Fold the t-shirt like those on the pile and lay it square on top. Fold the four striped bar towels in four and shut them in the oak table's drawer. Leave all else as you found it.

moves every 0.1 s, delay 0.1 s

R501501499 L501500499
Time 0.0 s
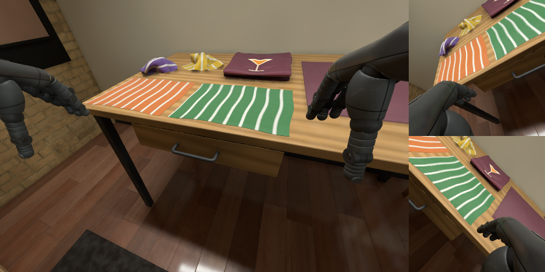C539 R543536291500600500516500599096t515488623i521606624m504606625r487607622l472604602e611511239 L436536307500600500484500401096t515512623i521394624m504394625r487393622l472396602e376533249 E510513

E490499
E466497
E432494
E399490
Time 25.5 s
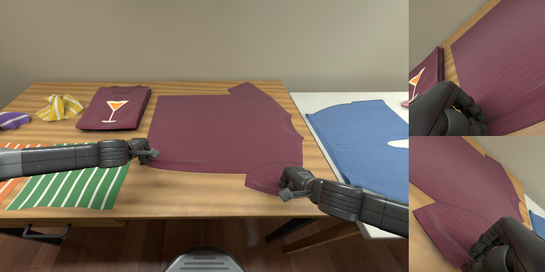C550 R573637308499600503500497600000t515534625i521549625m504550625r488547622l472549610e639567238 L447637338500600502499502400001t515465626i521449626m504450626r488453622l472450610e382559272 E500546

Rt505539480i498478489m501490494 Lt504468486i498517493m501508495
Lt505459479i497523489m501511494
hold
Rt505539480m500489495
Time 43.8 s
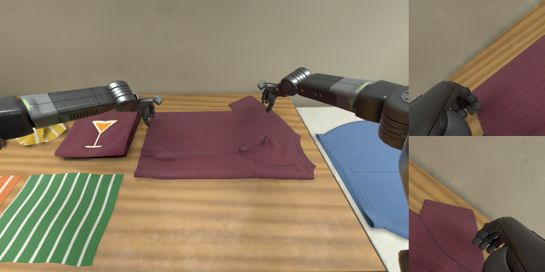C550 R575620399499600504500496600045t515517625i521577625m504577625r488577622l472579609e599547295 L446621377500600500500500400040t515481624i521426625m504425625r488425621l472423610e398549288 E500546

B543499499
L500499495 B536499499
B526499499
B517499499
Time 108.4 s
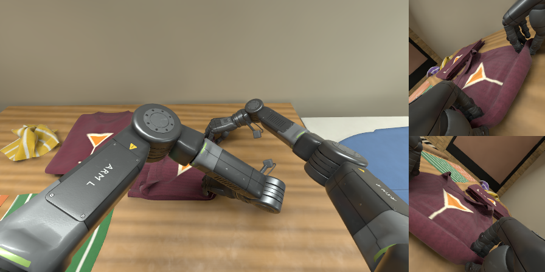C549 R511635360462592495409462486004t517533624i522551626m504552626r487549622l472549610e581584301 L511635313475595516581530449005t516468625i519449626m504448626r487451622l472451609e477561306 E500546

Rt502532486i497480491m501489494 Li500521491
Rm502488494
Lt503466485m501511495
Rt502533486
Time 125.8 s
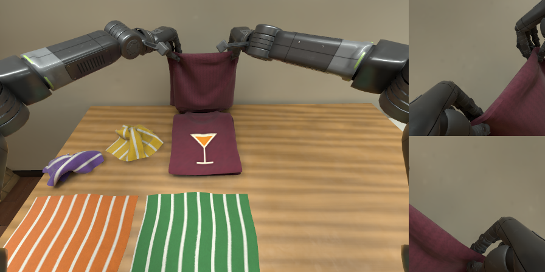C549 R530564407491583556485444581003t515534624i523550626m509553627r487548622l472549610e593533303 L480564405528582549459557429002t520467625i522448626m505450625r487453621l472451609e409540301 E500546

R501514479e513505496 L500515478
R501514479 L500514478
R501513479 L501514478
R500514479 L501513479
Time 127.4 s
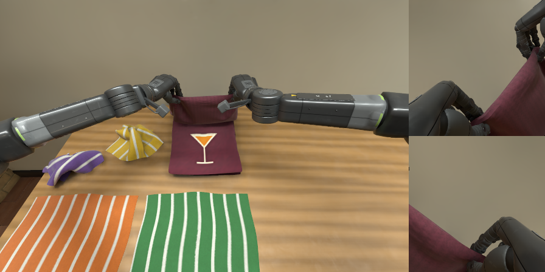C549 R530590376491583555485444581003t515534624i523550626m509553627r487548622l472549610e609547296 L480590374528583549459556429002t520467625i522448626m505450625r487453621l472451609e392563288 E500546

R501515481e506509496 L501515480
R500515481e504510497 L500516481
R500515481e504510497 L500515481
R500515480e503511497 L500515481
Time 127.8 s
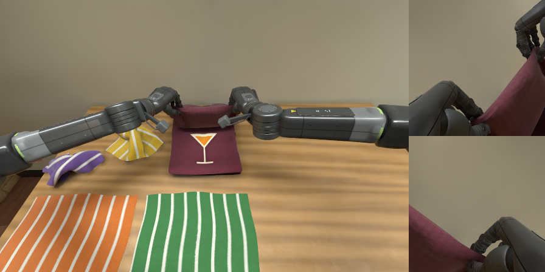C549 R531596369490583556485444581003t515534624i523550626m509553627r487548622l472549610e611551294 L480596367528583549459556429002t520467625i522448626m505450625r487453621l472451609e389568284 E500546

R501516480e505510496 L500515481
R501515481e505510496 L500515481
R501515481e502511497 L501515480
R500515481e503511497 L501515480
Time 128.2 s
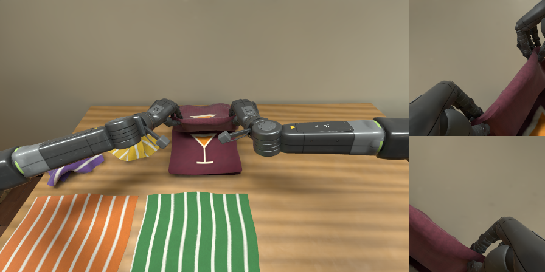C549 R531603361490583555485444581003t515534624i523550626m509553627r487548622l472549610e612555293 L480603359528583549459557429002t520467625i522448626m505450625r487453621l472451609e388573280 E500546

R501515480e503512496 L500514479
R501515479e503511496 L500514480
R501514479e501510497 L501514479
R500515479e502510497 L501515479
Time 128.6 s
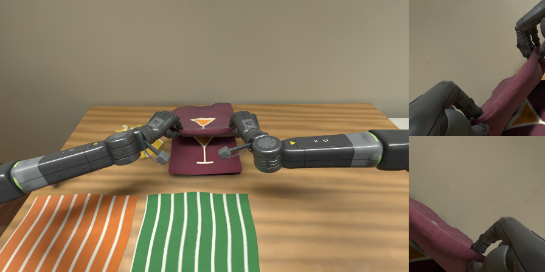C549 R531609353491583555485444581003t515534624i523550626m509553627r487548622l472549610e614559292 L481609352528583549459557429002t520467625i522448626m505450625r487453621l472451609e386578275 E500546

R500514480e502511497 L500514480
R501514480e502512496 L500514480
R501514479e502511496 L500514479
R501513479e501511496 L501513478
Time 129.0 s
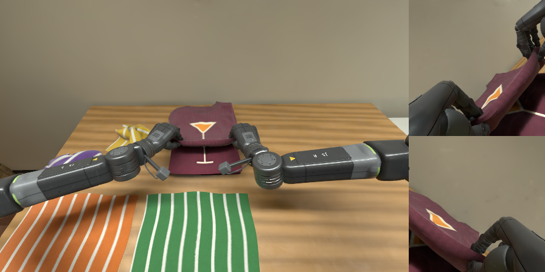C549 R531615346491583555485444581003t515534624i523550626m509553627r487548622l472549610e614564290 L481615344528583549459556429002t520467625i522448626m505450625r487453621l472451609e385582271 E500546

R500513479e501511496 L500513479
R500513479e499512497 L500513478
R500512478e500511497 L500511479
R500510480e500511497 L500510480
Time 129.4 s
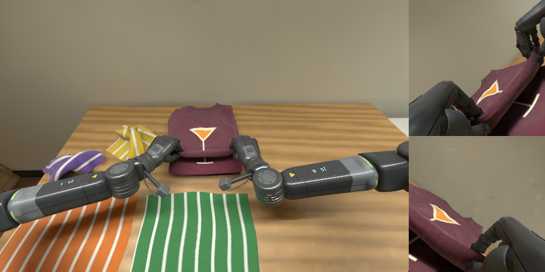C549 R531621338490583556485444581003t515533624i523550626m509553627r487548622l472549610e614568289 L481621336528583549459556429002t520467625i522448626m505450625r487453621l472451609e384586266 E500546

R501508482e500509496 L500508482
R501506486e500507497 L500507486
R501504490e500505498 L500504490
R500503495e500503499
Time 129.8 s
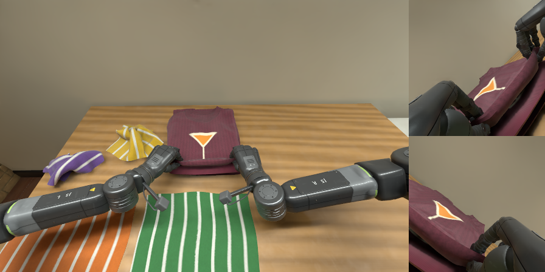C549 R531624332490583556485444581003t515533624i523550626m509553627r487548622l472549610e614571288 L481624330528582549459557429003t519467625i522448626m505450625r487453621l472451609e383587263 E500546

R500501498e500501500 L500500498
hold
hold
hold
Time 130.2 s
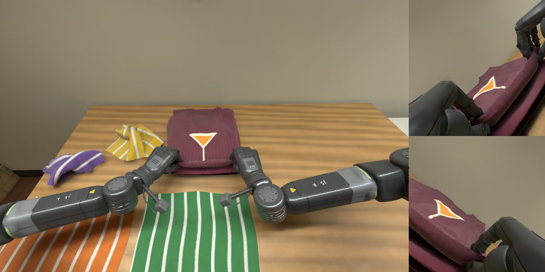C549 R531624331490583556485444581003t515533624i523550626m509553627r487548622l472549610e614572288 L481624330528583549459556429003t519467625i522448626m505450625r487453621l472451609e383588262 E500546

R501500498 L500500497
R500501496 L500501496
R500502495 L500502495
R500502495 L500502495
R501502495 L500502495
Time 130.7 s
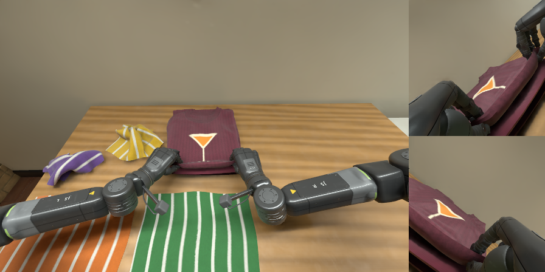C549 R531624330490583556485444581003t515533624i523550626m509553627r487548622l472549610e614573288 L481624328528582549459557429003t519467625i522448626m505450625r487453621l472451609e383588261 E500546

R501502495 L500502495
hold
hold
hold
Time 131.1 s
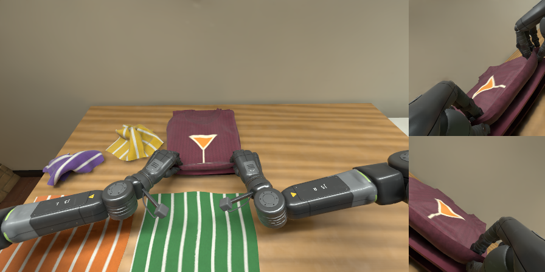C549 R531625329490582556485443581003t515533625i523550626m509553627r487548622l472549610e614573287 L481625327528582549459557429003t519467625i522448626m505450625r487453621l472451609e383588261 E500546

R500501499
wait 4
R501501499500500500500t503529488i497484493m496489494r500501500l499502500 Lt499470488i497518492m499506496r500498501l500497500
Rt502512496i499502500m495502498r499512501l497511501 Lt497488495i499499499m499493499r500492501l498488501
Rt501491500i500517501m496518499r499523501l498522501 Lt496508499i499482500m499483500r499475501l499476501
Rt502483500i502524500m498521500r499524500l500524500 Lt496517499i499477499m500479500r499473500l500476500
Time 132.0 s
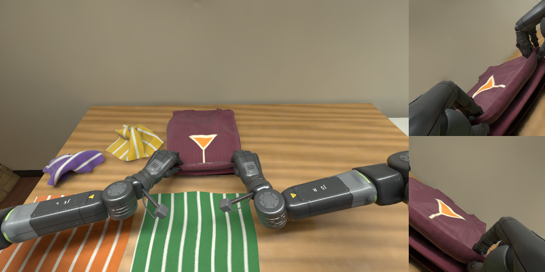C549 R531625329490582556485443581007t515535624i521556627m505558626r486559623l470559611e614574287 L481625327528583549459557429007t518465624i522443627m504443625r487444623l470440611e383588261 E500546

Rt501479500i500523498m499518498r501517499 Lt496521500i499480499m500482500r501480499l501483499
Rt500481500m499511499r501509499l501509499 Lt497521500i499487499m500487500r501490499l501491499
Rt499483500i500505499m500505499l502506499 Lt498518500i500496499l501495499
Rt499485500m500502500 Lt498516500m500497500
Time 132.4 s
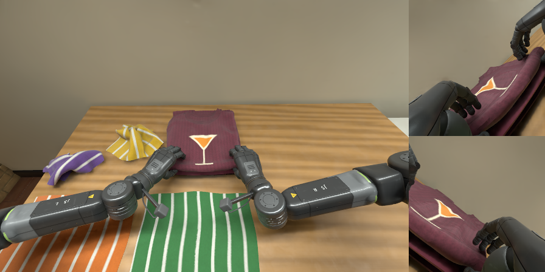C549 R531625329490582556485443581041t516521623i521578625m504577625r487577622l471577610e614573287 L481625327528582549459557429042t515480623i521422625m504424625r488423622l472422610e383588261 E500546

Rt499486501i500499501 Lt498515500i500501500
Rt498486501 Lt498514501
Ri500499500
R500502499t498487501
R500501500t497487501 L499502499t499513501
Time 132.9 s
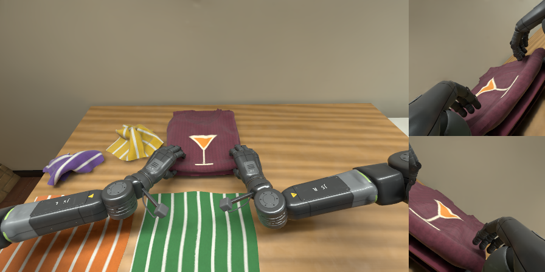C549 R531624329490582556485443581044t516518623i521577625m504577625r487577622l473579609e614573288 L481624327528582549459557429045t515483623i521423625m504423625r487422622l472421609e383588261 E500546

Lt499513501
R501501500t497488501 L499502500t499512501
R501500501 L500501501t499510501
R500498501t500502500 L500500501t499508501
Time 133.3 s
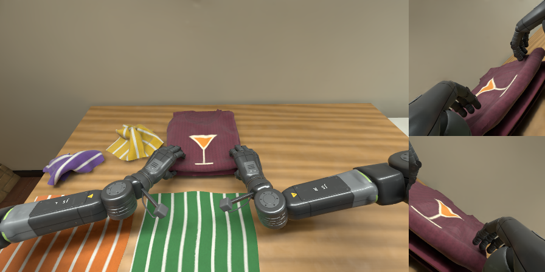C549 R531625329490583556485444581056t513505624i521577625m504577625r487577622l473579609e614573287 L481624327528583549459556429049t514487624i521423625m504423625r487422622l472421609e382588261 E500546

R500497500t501508500 L499500500t500507501
R500497499t501510500 L499500499t500506501
R500497498t501508500 L498500497t500504500
R501498495t501505500 L498500496t500501500
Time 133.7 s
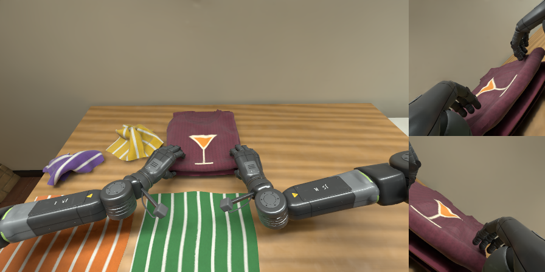C549 R531624328490582556485443581048t515514625i521577625m504577625r487577622l473579609e615573287 L481624326528583549459556428054t514492625i521423625m504423625r487422622l472421609e382588261 E500546

R502498493 L498499494t500498500e497497497
R503499490 L499498491t501493499e497497496
R504498489 L498497489t501493499e496496494
R505497488498497500500 L496497488498500501500t500494499e495494495
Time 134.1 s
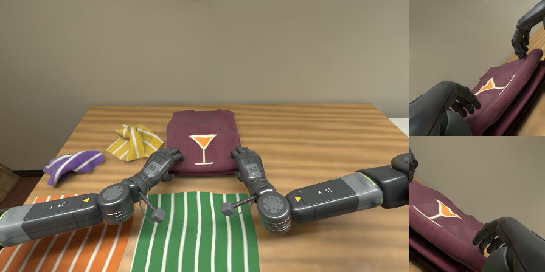C549 R532624325490582556485443581045t515516624i521577625m504577625r487577622l473579609e616574286 L480624323528583549459556429048t515486625i521423625m504423625r487422622l472421609e381587259 E500546

R508496489494493499500 L493495488495500503500t500497500e493489498
R512493490491489497500 L490492489492500505500e492482502
R516488492490488497500 L486487491491500505500
R521484493489487496500 L482484493491500505500
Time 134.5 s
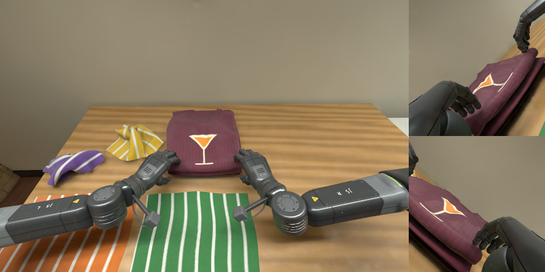C549 R536621321487588546473452584045t515516624i521577625m504577625r487577622l473579609e625564279 L476621319524588541456548424045t515483625i521423625m504423625r487422622l472421609e378580259 E500546

R525482495489487496500e531460459 L477483494490500506500
R530481497490487496500e530464450 L471482496490500506500
R534483498490488496500e526477444 L466483498490500506500
R529487499492490497500e519489452 L471487500493500504500
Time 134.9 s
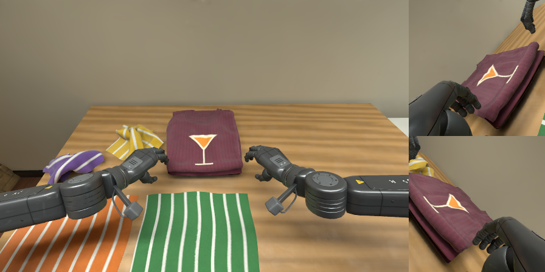C549 R548615319486594530456467584045t515516624i521577625m504577625r487577622l473579609e637551260 L464615317516594529453533418045t515483625i521423625m504423625r487422622l472421609e372566254 E500546

R515492500e509495475 L485493500496500502500
R504497501
L500501501
hold
